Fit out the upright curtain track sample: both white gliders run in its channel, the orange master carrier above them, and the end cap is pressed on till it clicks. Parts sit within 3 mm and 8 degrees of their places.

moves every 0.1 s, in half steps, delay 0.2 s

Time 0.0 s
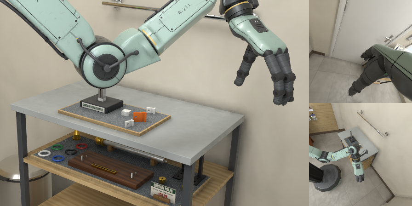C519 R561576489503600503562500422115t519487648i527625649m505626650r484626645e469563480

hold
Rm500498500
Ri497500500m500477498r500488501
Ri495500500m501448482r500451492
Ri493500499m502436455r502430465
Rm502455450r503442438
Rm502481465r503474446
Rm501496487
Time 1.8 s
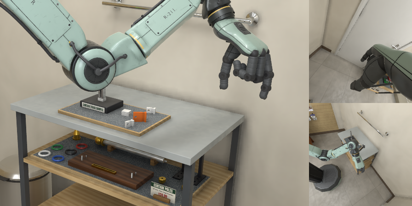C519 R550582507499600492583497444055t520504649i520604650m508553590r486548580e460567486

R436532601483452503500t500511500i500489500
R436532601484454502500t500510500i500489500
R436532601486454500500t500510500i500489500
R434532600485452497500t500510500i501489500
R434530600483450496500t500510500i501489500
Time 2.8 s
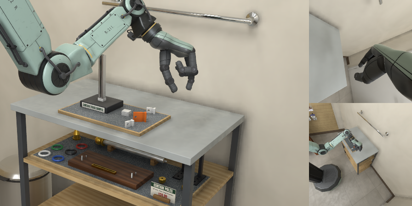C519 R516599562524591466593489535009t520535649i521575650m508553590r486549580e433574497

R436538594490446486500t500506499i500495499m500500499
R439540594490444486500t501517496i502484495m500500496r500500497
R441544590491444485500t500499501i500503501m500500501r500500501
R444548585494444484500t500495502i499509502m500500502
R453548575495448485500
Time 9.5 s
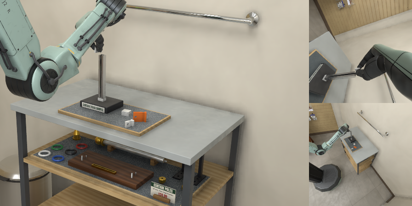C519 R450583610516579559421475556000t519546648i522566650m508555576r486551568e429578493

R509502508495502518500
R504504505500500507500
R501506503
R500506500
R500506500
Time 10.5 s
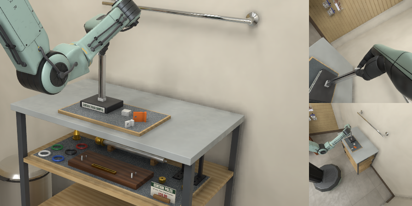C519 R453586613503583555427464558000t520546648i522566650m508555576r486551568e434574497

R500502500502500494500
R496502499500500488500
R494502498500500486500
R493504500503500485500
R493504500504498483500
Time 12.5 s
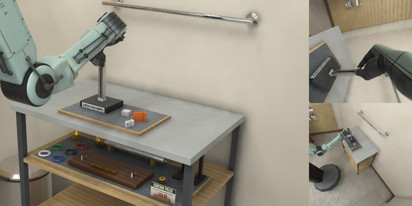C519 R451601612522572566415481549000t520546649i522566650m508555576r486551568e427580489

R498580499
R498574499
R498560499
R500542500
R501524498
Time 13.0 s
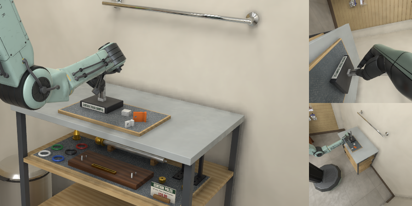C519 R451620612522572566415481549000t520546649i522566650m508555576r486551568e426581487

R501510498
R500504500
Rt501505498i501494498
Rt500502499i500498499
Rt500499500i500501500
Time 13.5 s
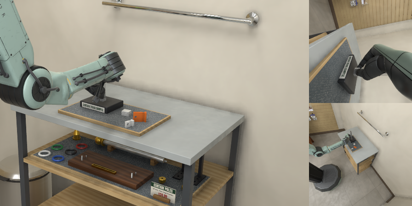C519 R451625612522572566415481549000t520546649i522566650m508555576r486551568e426581487

hold
Rt500499500i500501500
Ri500501500
Rt500497500i499503500
Rt500495500i499506500m500498503r500499503
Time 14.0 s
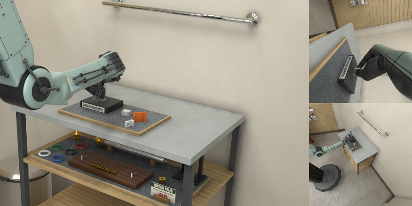C519 R451625612522572566415481549000t520544649i522568650m508555576r486551568e426581487

Rt500496500m500499504r500497507
Rm500499509r500497508
Ri500501500m500500505r500499507
Rm500497506r500500505
Rm500499505
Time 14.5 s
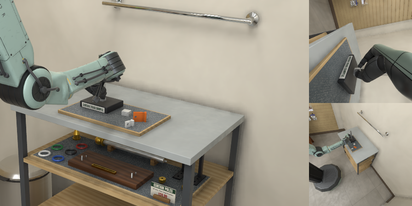C519 R451625612522572566415481549005t519539649i521574650m508553582r486548575e426581487

Rm500499504r500500502
Rm500501502
Rm500501502
R497496493
R494492487t500498500i500502500
R494484472500504500500t500497500
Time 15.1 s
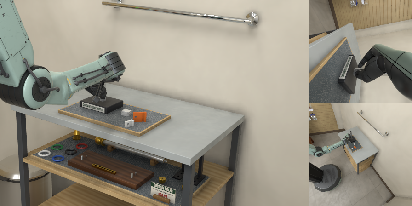C519 R451625612522572566415481549004t520539649i521574650m508552589r486549580e425581487

R497476453498506499500
R508468433498510499500t500499500
R524464420500516500500
R544470411497520501500
R562480409497522501500
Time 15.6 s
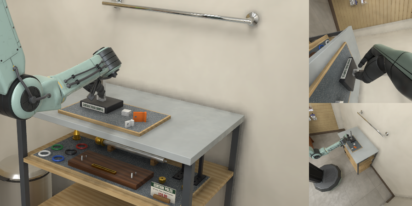C519 R452619599527572564418482554008t519537649i521575650m508552590r486549580e419586474

R573496411497524501500
R577510419497526501500
R570520433497524501500
R560528448497520498500
R544528466497514498500
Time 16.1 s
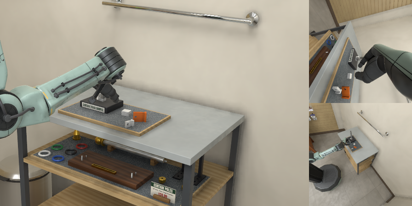C519 R470617576539574556432482571008t519537649i521575650m508552590r486549580e414588461

R526522481498510499500
R512512493
hold
R500500500
hold
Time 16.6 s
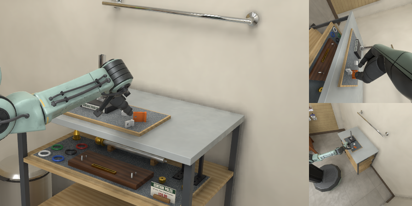C519 R478622569544574551438484577008t519537649i521575650m508552590r486549580e413588459

R500502500
R501510503
R501522506
R503534509
R504542512
R504538512
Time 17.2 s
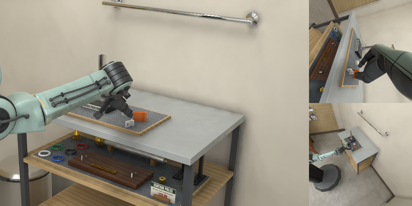C519 R478625570544574551438484577008t519537649i521575650m508552590r486549580e414588460

R503528509
R501518506
R501510503
R500504500
hold
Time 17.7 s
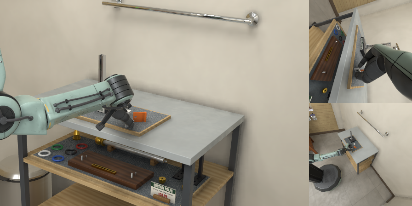C519 R479634572544574551438484577008t519537649i521575650m508552590r486549580e415588461

Rt500502500i500498500
Rt500505500i500495500
Ri500495500
Rt500504500i501494500
Rt500504500i501494500
Rt500504500i501494500
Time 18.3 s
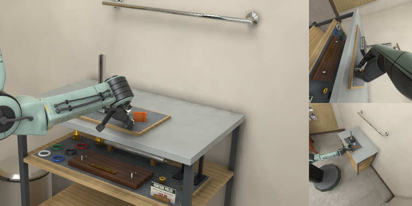C519 R479634572544574551438484577001t520541649i521571650m508552590r486549580e415588461

Rt500504500i501494500
Rt500501500i500498499
Rt501504499i501494498m500500499r500500499
Rt501508497i501491496m500499496r500500496
Ri501492497
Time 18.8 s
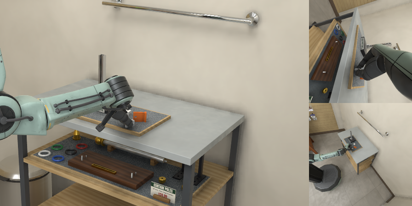C519 R479634572544574551438484577000t519543649i522565651m508552590r486549580e415588461

Rt501509497i501491497m500500496r500500496
Rm500500496r500500497
Rm500500496r500500497
Rm500500496r500501497
hold
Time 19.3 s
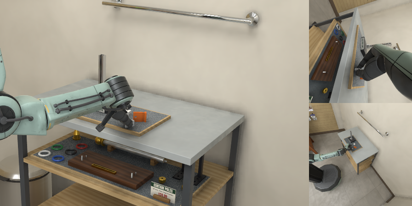C519 R479634572544574551438484577000t519544648i522564650m508552583r486549574e415588461

R500496500m500500496r500501497
R499490502
R494476506499498502500m500501497r500501497
R489460510499496502500
R481440518499494502500
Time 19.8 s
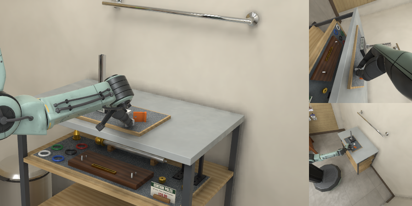C519 R479632572544574551438484577000t519544648i522564650m508552578r486550570e415588461

R470426528501492503500m500501499r500501499
R461418537501488503500
R453416543501486503500
R448416550499486504500
R445420555499484504500
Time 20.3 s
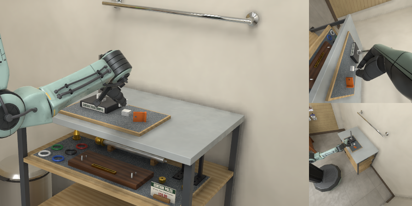C519 R471613580539575554433483572000t519544648i522564650m508554576r486552567e418587466

R446422558499484504500
R446426560499484504500
R453434565499484504500
R459444566501484506500
R471456560501488506500
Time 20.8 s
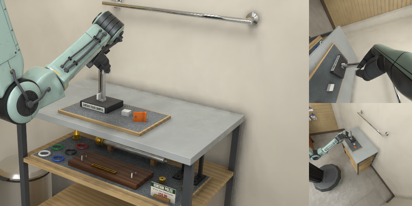C519 R455592596528577558424481562000t519544648i522564650m508554576r486552567e424583481

R480468549501490503500
R491482532
R498492518502496501500
R500498507
hold
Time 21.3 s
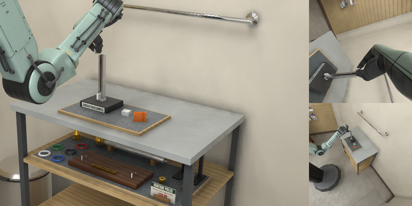C519 R449583609521577560419479555000t519544648i522564650m508554576r486552567e428578493

R500500500
hold
R502500501499500502500
R508500505496502514500
R514498512491502528500
R516498513491504532500
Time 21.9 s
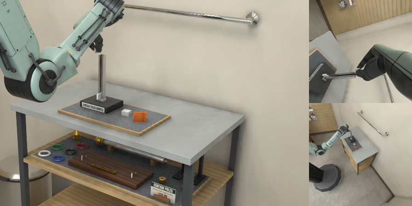C519 R449583610519578560419478554000t519544648i522564650m508554576r486552567e429577494

R516500513494504532500
R509504508497502519500
R505504503
R502504501
R500504500
